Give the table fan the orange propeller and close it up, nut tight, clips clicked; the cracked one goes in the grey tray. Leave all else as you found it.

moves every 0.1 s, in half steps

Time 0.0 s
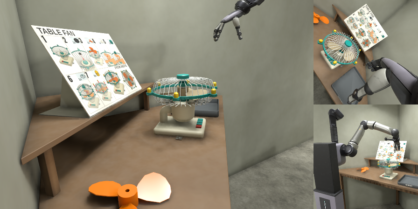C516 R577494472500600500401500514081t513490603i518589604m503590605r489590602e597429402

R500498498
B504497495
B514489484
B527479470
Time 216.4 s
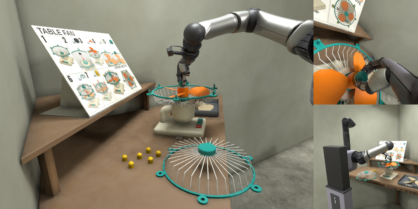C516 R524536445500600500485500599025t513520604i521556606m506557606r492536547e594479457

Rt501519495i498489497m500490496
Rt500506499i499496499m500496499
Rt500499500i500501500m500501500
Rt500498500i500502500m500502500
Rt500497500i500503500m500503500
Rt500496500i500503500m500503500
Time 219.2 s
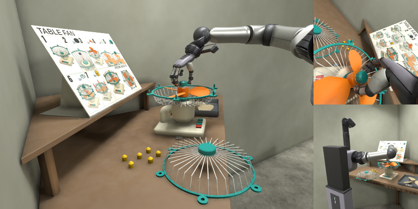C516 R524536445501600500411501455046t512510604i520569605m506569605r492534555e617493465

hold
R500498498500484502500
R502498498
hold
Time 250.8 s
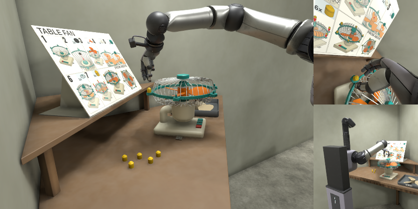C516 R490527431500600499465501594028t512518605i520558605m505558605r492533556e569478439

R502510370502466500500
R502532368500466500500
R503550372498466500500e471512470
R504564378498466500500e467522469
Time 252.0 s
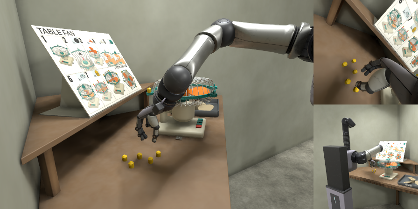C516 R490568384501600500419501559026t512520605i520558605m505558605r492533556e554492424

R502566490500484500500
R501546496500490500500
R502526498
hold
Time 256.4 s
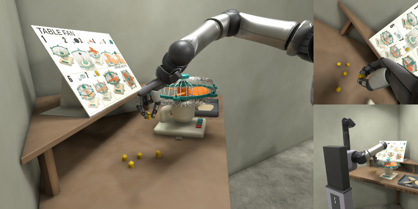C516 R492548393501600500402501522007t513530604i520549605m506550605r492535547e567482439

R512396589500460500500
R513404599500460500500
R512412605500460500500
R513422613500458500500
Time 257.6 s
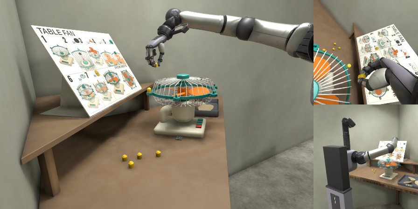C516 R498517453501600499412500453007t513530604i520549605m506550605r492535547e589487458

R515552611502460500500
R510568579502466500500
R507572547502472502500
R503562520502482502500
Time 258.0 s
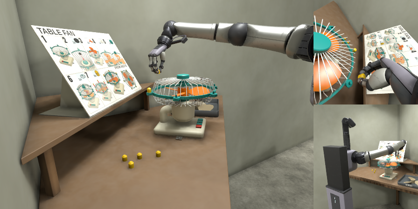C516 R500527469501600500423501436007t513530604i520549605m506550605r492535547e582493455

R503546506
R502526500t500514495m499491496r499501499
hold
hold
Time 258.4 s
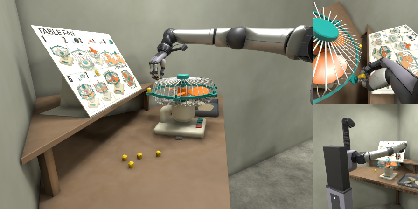C516 R500533470500600500426501433007t513530604i520549605m505550605r491536547e581495455

hold
hold
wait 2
R502506498e500510502
R504516497e503514506
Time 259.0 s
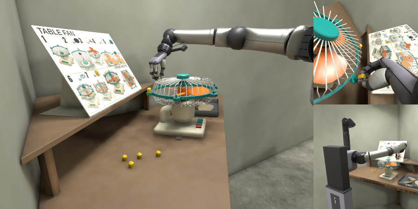C516 R500534470500600501426501433007t512530604i520549605m505550605r491536547e582495455

R504522497e505514505
R504522497e505510505
R504518497e503508506
R504514497e503508504
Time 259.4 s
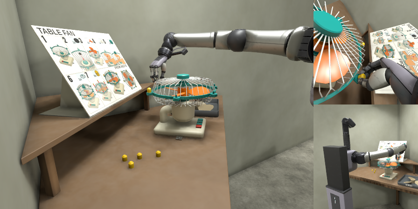C516 R501538470500600501426501433007t512530604i520549605m505550605r491536547e582498456

R502508498500498500500e500508500
R502504498
hold
R502498498500500500500
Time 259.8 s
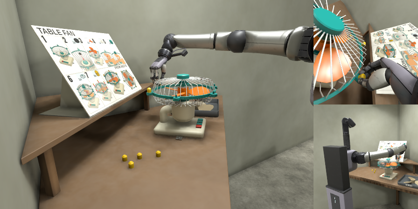C516 R501539470500600500427501432007t512530604i520549605m505550605r491536547e582499456

hold
hold
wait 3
R504498497
hold
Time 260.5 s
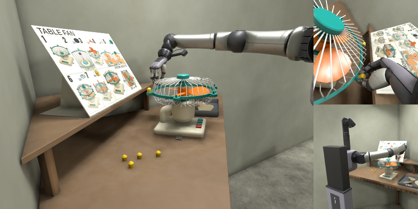C516 R501539470500600500426501432007t512530604i520549605m505550605r491536547e582499456

hold
hold
Rt500507498i499496499m500495498
Rt501500500i500499500m500499500
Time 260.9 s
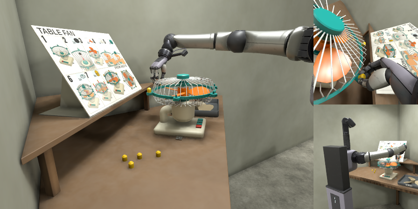C516 R501539470500600500426501432008t512529604i520549605m505550605r491536547e583499456

Rt500499500i500501500m500501500
R502494498t500498500i500503500m500503500
R502478498t500497500i500504500m500504500
R499462494t500495500i500506500m500505500r500499502
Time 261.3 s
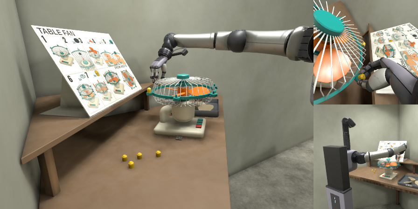C516 R501537470501600500426501432015t512526604i520553605m505554606r491536547e583498456

R490462485r500499504
R478476475m500502500r500499504
R478500477r501499505
R483516482r501499504
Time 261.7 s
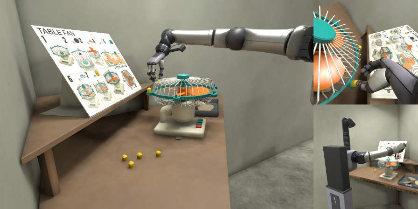C516 R498534467501600500426501432022t512523604i520557606m505557606r491535552e580496455

R493526491r500499504
R499526494
R500530498
R498534500t501500501r500500501
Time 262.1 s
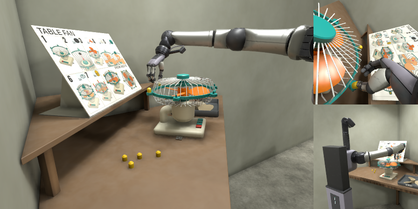C516 R498535466500600501426500432022t510522604i520557606m505557606r491534555e580497454

R498534500t503500501
hold
Rt504500501
Rt505500501
hold
Rt506500502
R496518501498502498500t507498502i500501500m500501500
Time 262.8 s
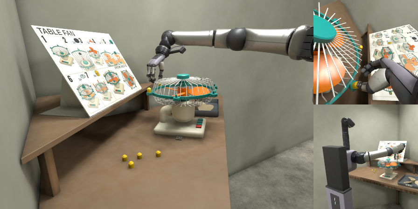C516 R498535466500600502426501432022t510522604i520557606m505557606r491534556e580497454

R496486501498508498500
R494454485498518498500t508497501
R489416457496530501500
R488402421498540502500t499499500e536454513
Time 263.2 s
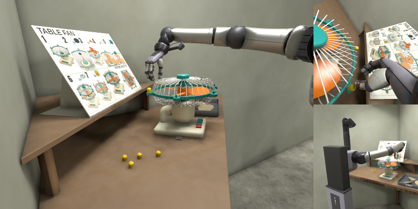C516 R496530465502600501421502439026t517520606i520558606m505558606r491534556e582493455

R483418391500544502500t496501499e534458509
R477450374500544502500t496501499e521464503
R474478366500544502500e507466495
R471500363498544500500e496468486
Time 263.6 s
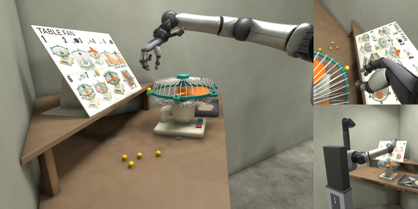C516 R493519445501600501408501461025t513521605i520558606m505558606r491534556e586487456

R473518361498544500500e480466477
R473532363498544500500e467466469
R476548366500546500500e457468460
R476560372500546502500e446474452
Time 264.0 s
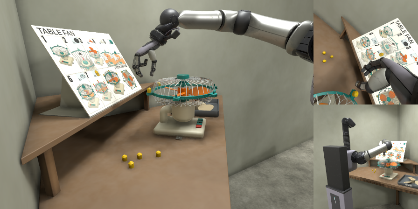C516 R488524423501600501401501486025t513521605i520558606m505558606r491534556e581481451

R478572380498546502500
R479584388498544502500
R480596398498544500500
R482606410500544500500e426518426
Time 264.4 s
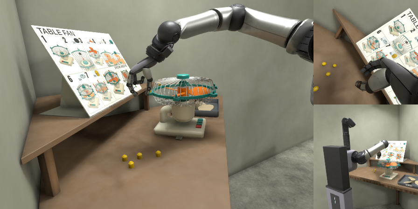C516 R485538403501600500401501512025t513521605i520558606m505558606r491534556e570478440

R484616422500546500500e426538426
R488622437500546502500
R492628451500544502500
R495618466500540502500
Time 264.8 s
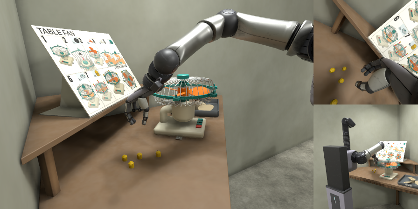C516 R482558392501600500407501538025t513521605i520558606m505558606r491534556e558485428

R497600478500532502500
R500574490500524502500e475548469
R501554496500516502500
R502536498
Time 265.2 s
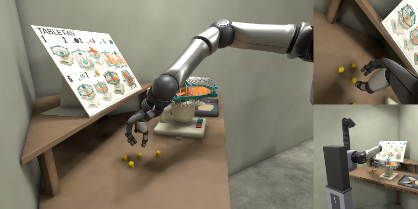C516 R482573389501600500415501552025t513521605i520558606m505558606r491534556e553494421

R502520498500504500500
hold
hold
hold
hold
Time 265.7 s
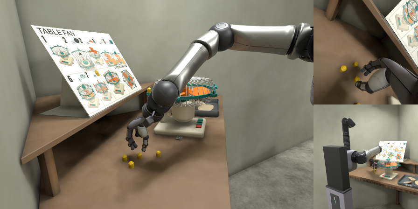C516 R482576389501600500416501553025t513521605i520558606m505558606r491534556e552495420

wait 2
R500514502
R503530504
R503540504
R502534500
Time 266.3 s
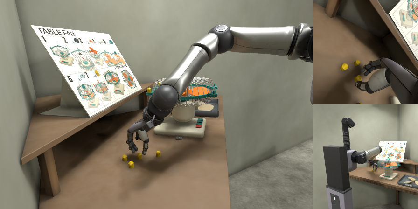C516 R482580390501600500416501554025t513521605i520558606m505558606r491534556e552497420

R502522498
hold
hold
hold
hold
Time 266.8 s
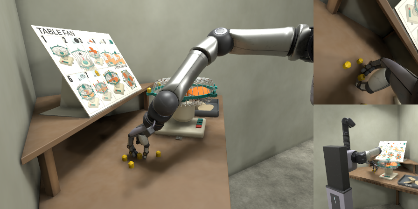C516 R482583390501600500416501553025t513521605i520558606m505558606r491534556e552499419

hold
R500498500t499505500i500494500m500494500
hold
Rt500505500i500494500m500494500
Rt500505500i500494500m500494500
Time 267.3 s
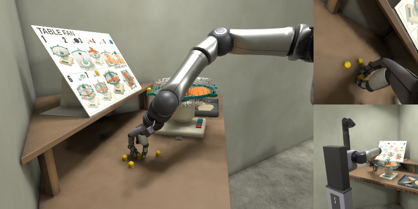C516 R482583390501600500416501553013t513526605i520552606m505552606r491534556e552499419

Rt500505500
Rt500502499i499498499m500498499
Rt501509497i499496498m500496497r500500498
Rt502515494i498494497m500494496
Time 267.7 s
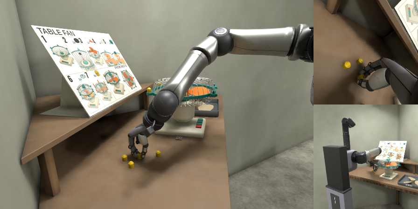C516 R482583390501600500416501553010t513527604i520549605m505549605r491534555e552499419

Rt502516494i499493497m500493496r500500497
Rt501516494i499492497m499492497
Rt501515495r500500498
Rr500500498
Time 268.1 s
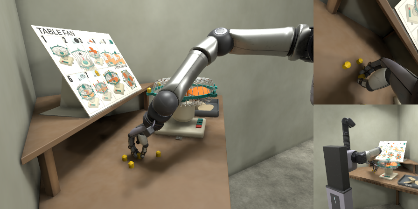C516 R482583390501600500416501553007t513529604i520548605m504549605r491534552e552499419

Rt500510497i498495498m500494497r500500498
Ri498495499r500500498
Rr500501498
Ri499494498r500501498
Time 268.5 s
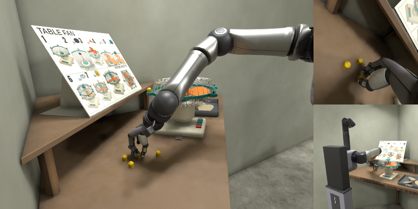C516 R482583390501600500416501553008t513529604i520549606m504549605r491535549e552499419

R502494500
R502466500t500511497r500501498
R500432500500498500500t500511496i499494498e511464517
R500394498500496500500t500512496e520440523
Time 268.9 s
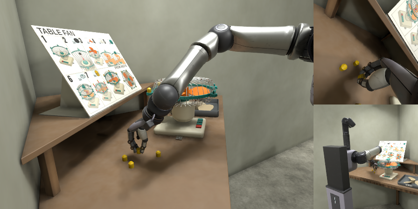C516 R482576390501600500415501553008t513529604i520549605m505549605r491536547e552496420

R502372500500494500500r500501499e524432527
R505360503500492500500e531424528
R510358511500492500500t499512496i498493498m500494498e537426531
R523368531500492500500t500513495e549430545
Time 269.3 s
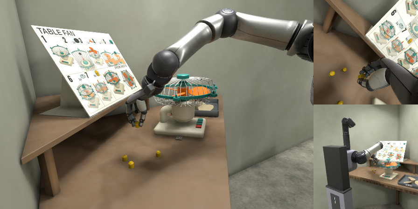C516 R482553391500600500413500549008t513529604i520549605m505549605r491537547e557484425

R537378555500494500500t500514495i498492497m500493497e562438559
R550392577500494498500e576448575
R556406591500492498500t500514495e585460580
R562418600500492498500e594472583
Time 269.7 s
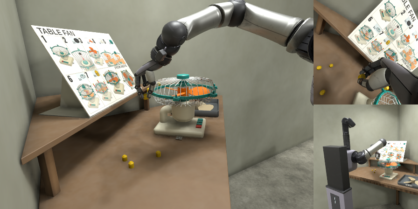C516 R490535405500600499411501546007t513529604i520549605m505549605r491537546e569475437

R566428603500492500500e599484580
R569436607500494500500e605496577
R569442611500494500500e606506571
R570448613502492498500e605518565
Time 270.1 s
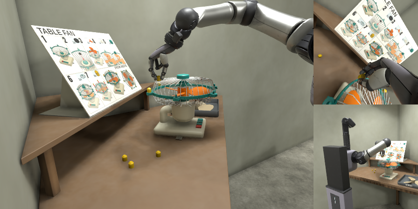C516 R502525423500600499409500542007t512529604i520549605m505549605r491537546e586473450

R572456614502492498500
R572462616502492498500
R574468616500494500500
R574474616500494500500
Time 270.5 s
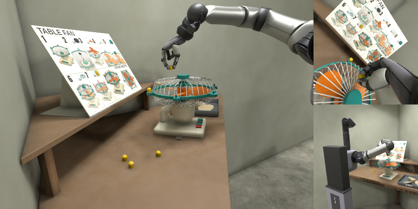C516 R514518444500600500407500538007t512529604i520549605m505549605r491537546e604478460

R575482618500494500500
R575492618500492498500
R573504618502492498500
R570526615502492500500
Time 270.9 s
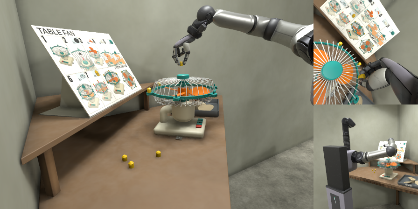C516 R526517464501600499406501534007t512529604i520549605m505549605r491537546e620488464

R565546605502494500500
R549564580500494500500
R532570548
R514564522
